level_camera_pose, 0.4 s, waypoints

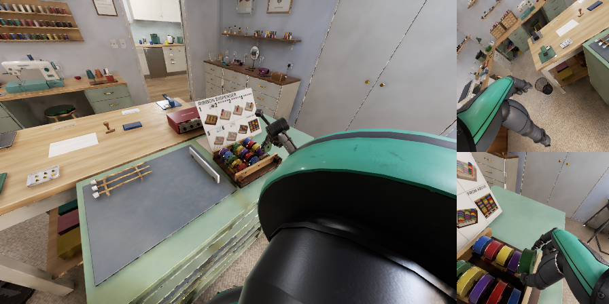R 212 438 601, -21 93 30, 77 -3 64, 34, tips 15 12 125, 15 77 125, 7 45 63, -10 42 56, -22 42 51. L -564 107 -185, 0 100 0, 74 0 -67, 96, tips 15 12 123, 21 -106 124, 4 -106 125, -13 -107 122, -28 -104 102. Base. Head -48 37. Camera 562, 3 63 77, 100 -4 0
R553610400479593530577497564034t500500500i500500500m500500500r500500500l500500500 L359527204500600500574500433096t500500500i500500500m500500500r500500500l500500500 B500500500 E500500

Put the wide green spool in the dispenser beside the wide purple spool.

R557611402477593530580500560018t501513499i501487498m500500501l501500500
